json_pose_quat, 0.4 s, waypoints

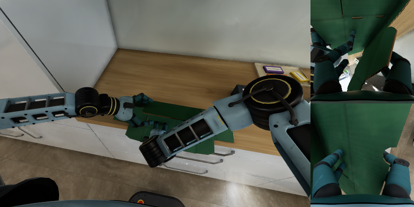R 388 40 -17, 60 -1 -80, -80 1 -60, 75, tips 19 -50 131, 19 41 131, -19 41 132, -19 -50 131. L 419 100 109, 39 -68 -62, 91 20 36, 74, tips 19 47 131, 19 -43 131, -19 -43 131, -19 43 131. Base. Head 10 53. Camera 124 14 565, 60 11 -80, 17 -98 0
{"right": {"position": [0.388, 0.040, -0.017], "rotation": [0.222, -0.668, 0.673, -0.225], "gripper": 0.075, "thumb": [0.019, -0.050, 0.131], "index": [0.019, 0.041, 0.131], "middle": [-0.019, 0.041, 0.132], "ring": [-0.019, -0.050, 0.131]}, "left": {"position": [0.419, 0.100, 0.109], "rotation": [0.417, 0.622, 0.651, -0.122], "gripper": 0.074, "thumb": [0.019, 0.047, 0.131], "index": [0.019, -0.043, 0.131], "middle": [-0.019, -0.043, 0.131], "ring": [-0.019, 0.043, 0.131]}, "base": [0.000, 0.000, 0.000], "head": [0.176, 0.920]}

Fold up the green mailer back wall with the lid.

{"right": {"position": [0.388, 0.041, -0.021], "rotation": [0.217, -0.672, 0.674, -0.219], "gripper": 0.074, "thumb": [0.019, -0.047, 0.131], "index": [0.019, 0.043, 0.131], "middle": [-0.019, 0.043, 0.132], "ring": [-0.019, -0.044, 0.131]}, "left": {"position": [0.473, 0.099, 0.146], "rotation": [0.443, 0.581, 0.662, -0.167], "gripper": 0.000, "thumb": [0.019, 0.011, 0.125], "index": [0.019, 0.009, 0.114], "middle": [-0.019, 0.009, 0.114], "ring": [-0.019, -0.008, 0.114]}}
